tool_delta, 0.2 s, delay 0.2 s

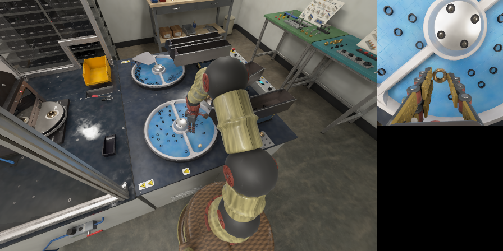R 28 833 571, 0 100 0, 28 0 96, 29. Base. Camera 902, 0 81 58, 100 0 0

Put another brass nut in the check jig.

R492492501501499503491 B500500500
